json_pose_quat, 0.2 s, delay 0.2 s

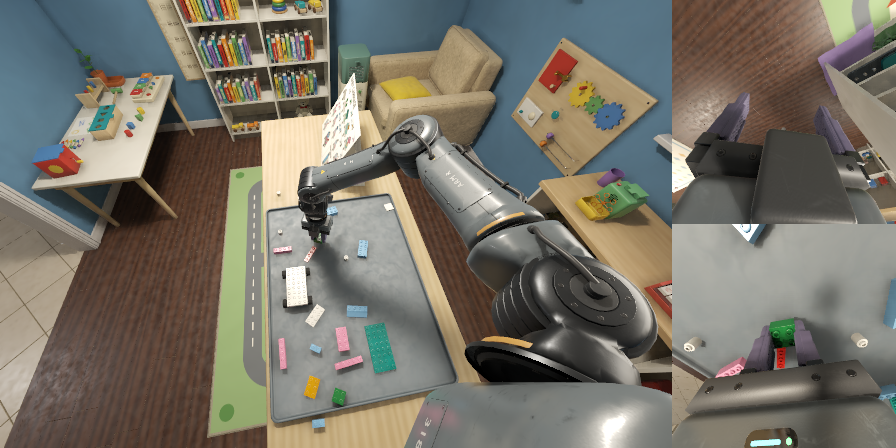R 505 -384 43, 0 0 -100, -94 -35 0, 30. L 206 610 97, 0 0 -100, 0 -100 0, 94. Base. Head -55 58. Camera 200 -57 832, 31 -44 -85, -82 -58 0
{"right": {"position": [0.505, -0.384, 0.043], "rotation": [0.000, 0.821, -0.570, 0.003], "gripper": 0.030}, "left": {"position": [0.206, 0.610, 0.097], "rotation": [0.000, 1.000, 0.000, 0.000], "gripper": 0.094}, "base": [0.000, 0.000, 0.000], "head": [-0.958, 1.007]}

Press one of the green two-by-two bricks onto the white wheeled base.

{"right": {"position": [0.489, -0.281, 0.073], "rotation": [-0.001, 0.886, -0.464, 0.001], "gripper": 0.001}, "left": {"position": [0.207, 0.611, 0.098]}}
